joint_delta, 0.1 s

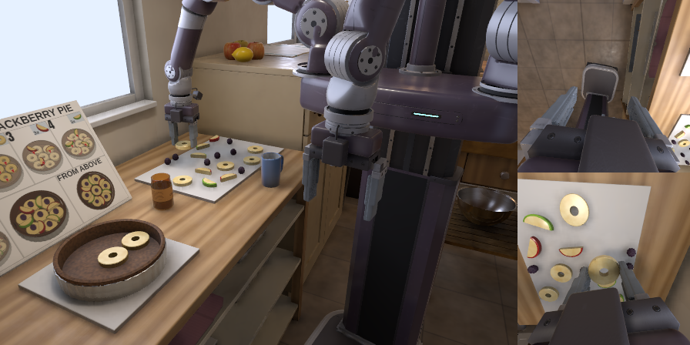R joints 86 59 17 78 -1 25 -106, 87 -641 99, 0 -1 -100, 35 -94 1, 55. L joints -33 23 31 104 0 21 32, 349 2 213, 0 0 -100, 0 -100 0, 94. Torso joints 842. Base. Camera 849 201 502, -74 -53 -42, -59 81 0

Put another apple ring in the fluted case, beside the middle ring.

R453429513563494502507496 L500500500500501500499500 B500500500
